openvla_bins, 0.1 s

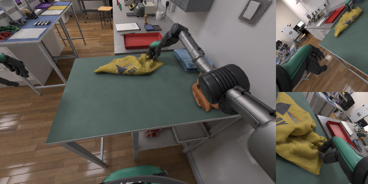R 98 -211 703, -3 62 79, -73 -55 40, 1, tips 17 44 122, 22 59 126, 4 60 125, -13 53 121, -27 55 110. L -429 -48 401, 4 51 86, -27 83 -48, 27, tips 15 -26 125, 21 -67 125, 4 -68 125, -13 -68 121, -28 -70 109. Base. Head -8 45. Camera 1326, 1 -64 -77

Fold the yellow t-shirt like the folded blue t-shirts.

128 126 124 129 128 128 0 128 128 128 128 128 128 128 128 128 128 128 128 128 128 128 128 128 128 128 128 128 72 128 128 128 128 128 128 128 128 128 128 128 128 128 128 128 128 128 128 128 128
